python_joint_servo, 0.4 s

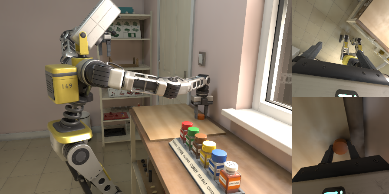R joints 75 27 -67 44 -110 91 130, 599 -287 28, 0 1 -100, 90 -44 -1, 43. L joints 159 60 -114 114 -45 110 -125, 280 259 360, 0 0 -100, 0 -100 0, 110. Torso joints 409. Base. Camera -340 -1083 452, 56 79 -25, 82 -58 0
right.servo_j([1.307, 0.471, -1.173, 0.768, -1.924, 1.588, 2.268])
right.gripper.move(0.043)
left.servo_j([2.769, 1.041, -1.986, 1.987, -0.777, 1.925, -2.174])
left.gripper.move(0.110)
torso.move(0.409)
base.move(0.000, 0.000, 0.000)

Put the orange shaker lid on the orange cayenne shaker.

right.servo_j([1.323, 0.484, -1.170, 0.789, -1.918, 1.613, 2.275])
right.gripper.move(0.033)
left.servo_j([2.770, 1.042, -1.986, 1.988, -0.777, 1.925, -2.173])
